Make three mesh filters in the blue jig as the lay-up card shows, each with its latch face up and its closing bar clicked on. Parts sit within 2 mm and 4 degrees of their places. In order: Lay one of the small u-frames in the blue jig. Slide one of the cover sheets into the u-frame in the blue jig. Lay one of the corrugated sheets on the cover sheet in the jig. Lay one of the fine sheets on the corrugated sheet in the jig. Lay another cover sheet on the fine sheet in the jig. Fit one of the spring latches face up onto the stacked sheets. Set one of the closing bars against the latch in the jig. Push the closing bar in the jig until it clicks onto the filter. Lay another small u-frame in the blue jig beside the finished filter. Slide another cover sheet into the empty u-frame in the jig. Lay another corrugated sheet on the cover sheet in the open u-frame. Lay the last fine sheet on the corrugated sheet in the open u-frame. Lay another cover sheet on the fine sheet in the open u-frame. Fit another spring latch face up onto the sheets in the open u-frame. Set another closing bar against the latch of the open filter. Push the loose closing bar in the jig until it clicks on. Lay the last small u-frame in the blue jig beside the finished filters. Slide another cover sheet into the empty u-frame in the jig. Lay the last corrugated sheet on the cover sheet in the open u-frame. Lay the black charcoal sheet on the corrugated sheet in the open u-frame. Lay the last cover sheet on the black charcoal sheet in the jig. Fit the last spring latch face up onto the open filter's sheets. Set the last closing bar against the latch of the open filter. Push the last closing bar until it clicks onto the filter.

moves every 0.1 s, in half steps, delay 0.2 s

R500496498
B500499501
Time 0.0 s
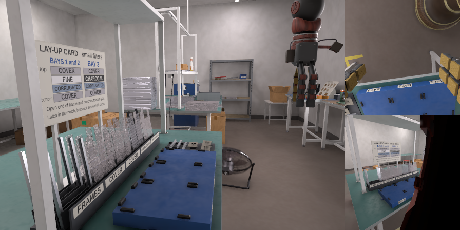C510 R598526422500600499468499405132e612389343

B499497502
R503498496 B499493505
B499489508
B498485510
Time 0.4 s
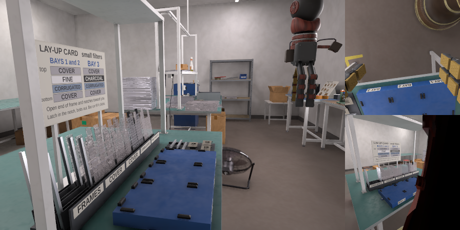C510 R598526423500600499469499405132e612389344

B497482513
B497479515
B496476518
B496472520
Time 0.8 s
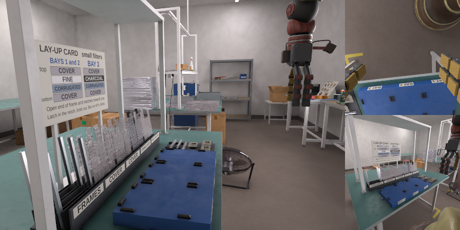C510 R597526428500600499472499404132e614389351

B496469522
B495466524
B495463527
B495459529
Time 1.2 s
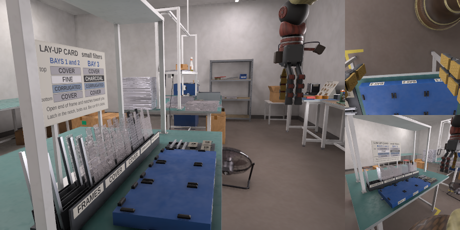C510 R594526438501600499478499402132e616389361

B494457530
B494455532
B494453534
B494450535
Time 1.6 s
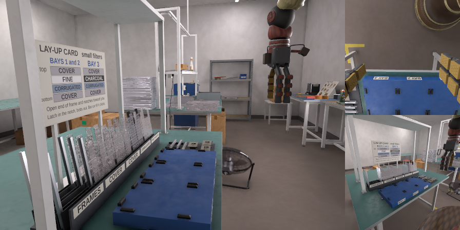C510 R589526453501600499488499401132e619389377

B493448536
B493447538
B493446539
B493444540
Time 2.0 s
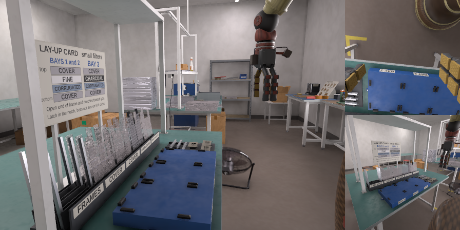C510 R583526466501600499498499400132e620389395

B493442541
B493442542
B493441542
B493441542
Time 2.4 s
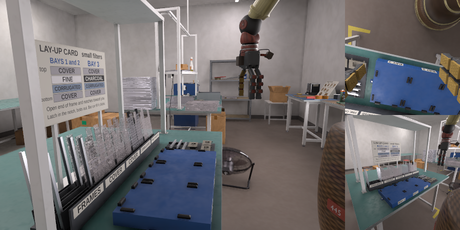C510 R574526482501600499510499400132e618389416

B493440542
R502496498 B493440542
B493441542
B493442542
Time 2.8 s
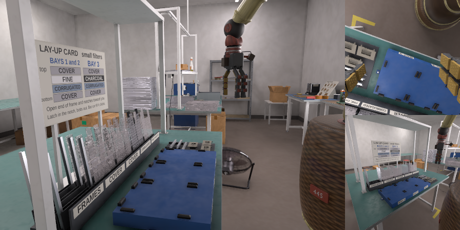C510 R560526499501600500524499403132e614389437

B493442542
B493442541
B493443540
B493445539
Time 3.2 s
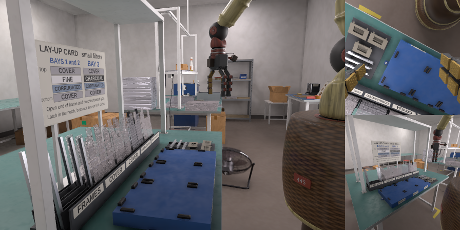C510 R547526512501600500535499406132e608389458

B493447538
B494449537
B494450536
B494452534
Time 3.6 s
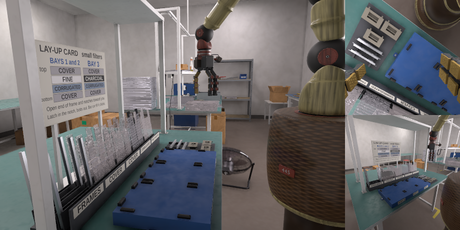C510 R533526523501600500545499411132e600389475

B494455532
B494458530
B495460529
B495462527
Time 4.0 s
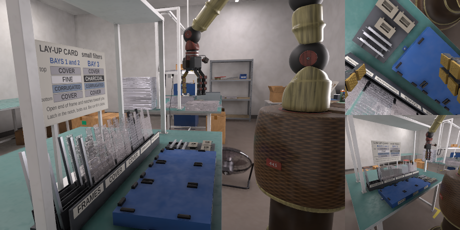C510 R522526530501600500553499415132e592389490

B495465525
B496469522
B496472520
B496475518
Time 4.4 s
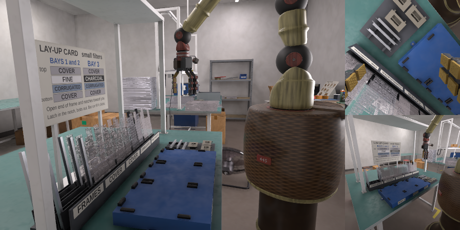C510 R511526535501600500559499420132e584389500

B497478516
B498482513
B498486510
B498489508
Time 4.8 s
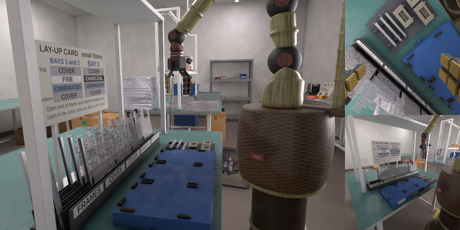C510 R505526538501600500563499422132e579389507

B499492505
hold
hold
hold
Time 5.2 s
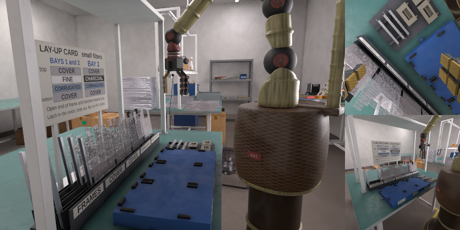C510 R503526539501600500564499423132e577389509

hold
hold
R500498498500500500497
R496496483504494501500
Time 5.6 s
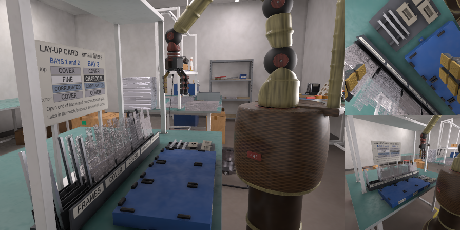C510 R503526539501600500564499423132e577389509

R493496465510488503491
R484496441518482505500
R477496420523476507485
R470496401531468509500
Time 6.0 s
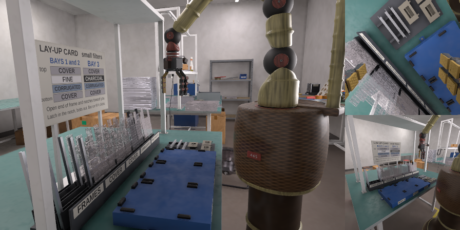C510 R500526530498600509571508430121e578388505

R466496386535462509490
R459496377535460509500
R460498375535460509485
R460496375535458511500
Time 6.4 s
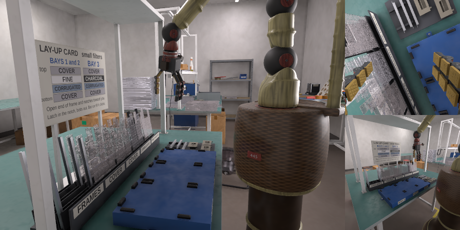C510 R492526509489595530585525453107e577389492

R462496375535458511486
R460494375535458511500
R460494373537460511486
R460496373537460509500
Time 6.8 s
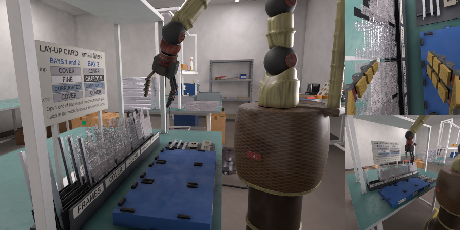C510 R482525478468580550591540494088e572394477

R458496375535458509486
R457496377535458511500
R459496377537458511486
R460496375537458511500
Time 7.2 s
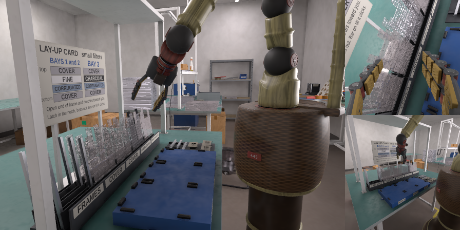C510 R472525451446562557584543532071e566403458

R458496375537458509486
R456496374537458509500
R455496376537458511486
R457494377537458511500
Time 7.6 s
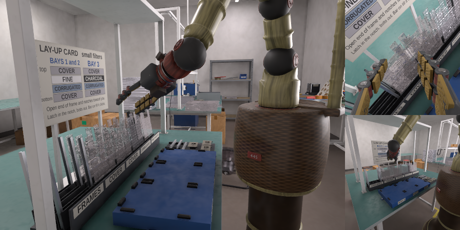C510 R462525423426543552567534566054e563414441

R457494377537458509486
R457494380537458509500
R456496386535460509490
R462496401529464508500
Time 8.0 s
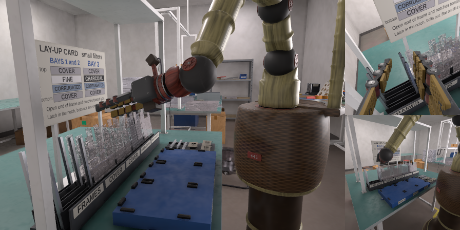C510 R455524399412527539545518588037e560427427

R469496421525470508496
R478494446518478505500
R485496467512486504500
R490494488506492501500
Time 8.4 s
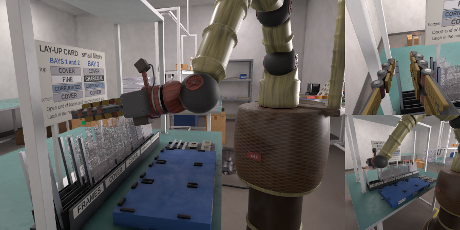C510 R448524379404516523524502597030e559435421

hold
hold
hold
hold
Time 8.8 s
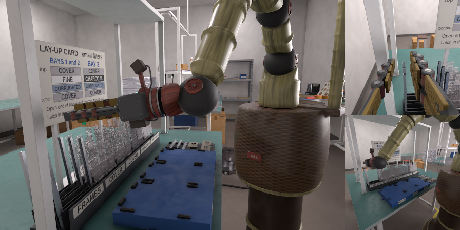C510 R447524378403515521521500598030e558436421

hold
hold
R501494506
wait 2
R499496504
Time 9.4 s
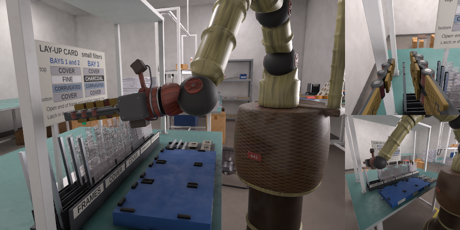C510 R447524379403515521521500598030e558435421

hold
R499498504
R501506504e495518493
R501516504e495530493
R501530504e495544493
R500540502e493552493
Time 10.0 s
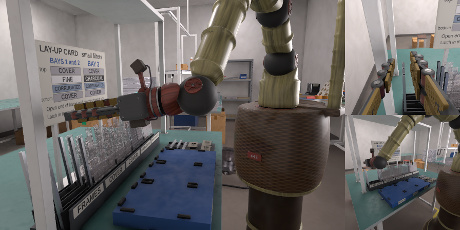C510 R447526379403515521521500598030e558437421

R500544502e493554491
R500536502e493548493
R501526504e497542495
R501526504e497542495
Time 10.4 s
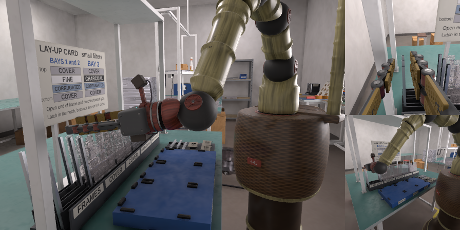C510 R447534379403515521521500598030e558446421

R501528504e495544495
R499530504e495546493
R500530502e495546495
R499534504e497548495
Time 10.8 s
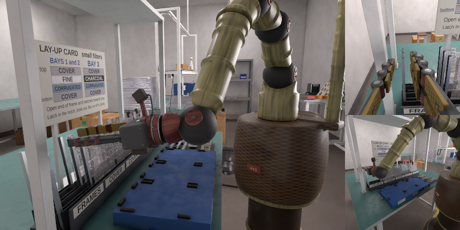C510 R447541379403515521521500598030e558453421

R502536502e495550493
R502530502e497546495
R502530502e495546495
R499532504e495546495
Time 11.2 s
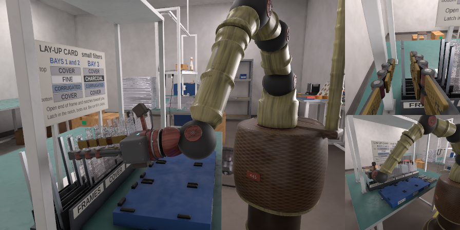C510 R447550379403515521521500598030e558461421

R499532504e495546495
R500532502e495546495
R502530502e497546495
R502534502e497548495
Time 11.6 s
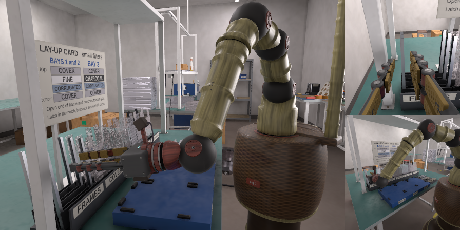C510 R447556379403515521521500598030e558468421

R499534504e495548495
R499528504e497542495
R500514502e498532500
R502502502e498520498
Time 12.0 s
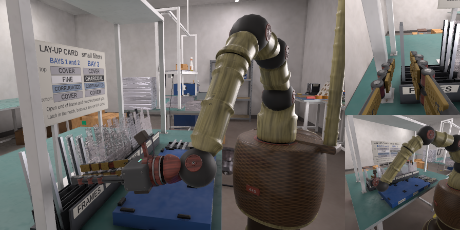C510 R447564379403515521521500598030e558476421

Re497512495
hold
hold
hold
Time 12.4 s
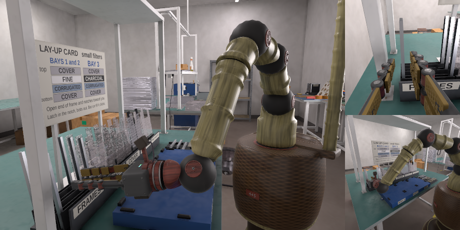C510 R447565379403515521521500598030e558477421

R487500506
R470504510500498502500
R452508513
R443510516500498500495
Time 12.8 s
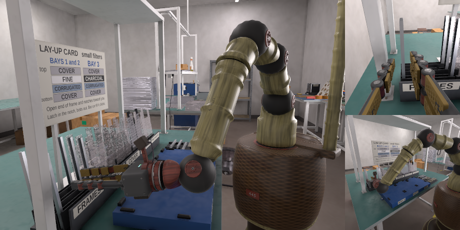C510 R445566379403515521521500598030e556478422

R443506514
R449506515500500500492
R458502512
R468500509
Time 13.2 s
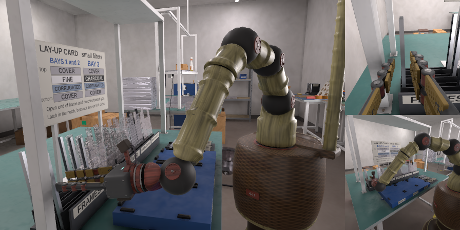C510 R432568382403515520521500598029e550483423

R485498506
hold
R501498504
R500496502500500500485
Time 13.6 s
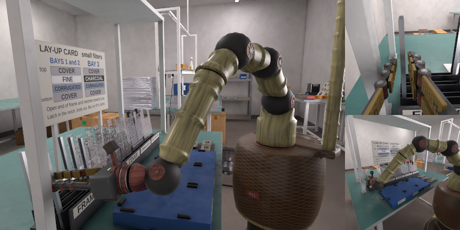C510 R428569383403515520520500598022e548485424

hold
hold
hold
R501496504
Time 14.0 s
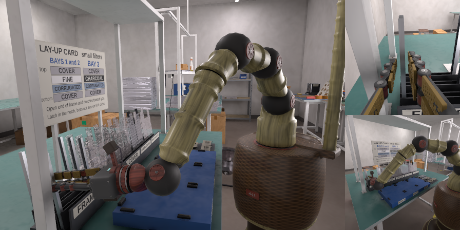C510 R428569383403515520521499598020e548485424

hold
hold
hold
R500496502500500500497
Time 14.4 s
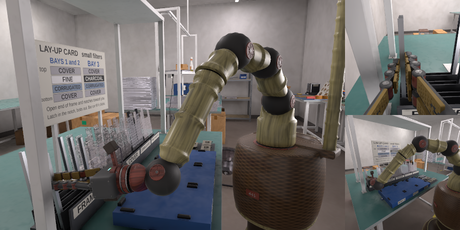C510 R428569383403515520520499598009e548485424

hold
hold
hold
hold
hold
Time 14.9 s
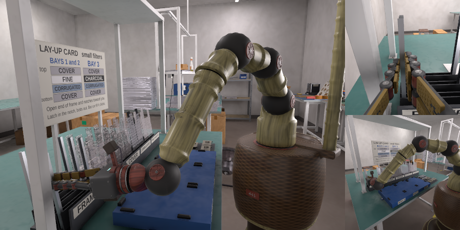C510 R428569383403515520520499598008e548485424

hold
hold
R502496502
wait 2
R499478504
R495458503
R493440505
R491434505
R491422505
R497416504
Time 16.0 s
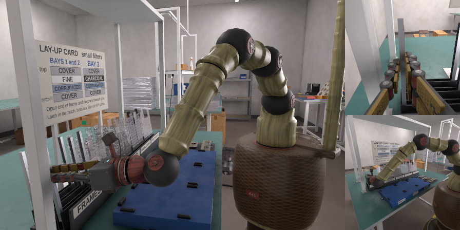C510 R427559383403515520520499598008e549479427

R537426497498500500500
R580444492494502499500
R599464500478512497500
R594480518460522494500
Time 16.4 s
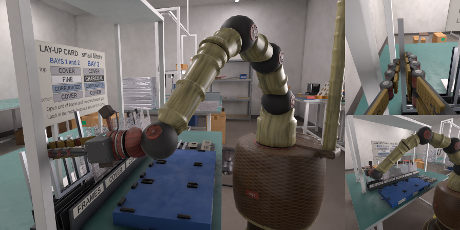C510 R431546382403515520520500598008e556467430

R580490532449528490500
R571492541441532487500
R567490542437534487500
R569492542437534489500
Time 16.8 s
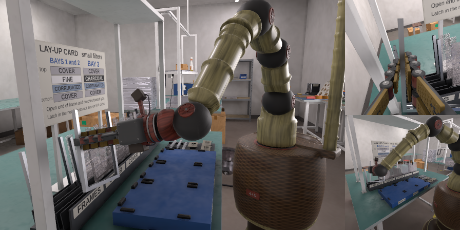C510 R450541386408526528535527590008e567457433

R571492543437534489500
R571492541437534487500
R569492540437534487500
R567494540437534487500
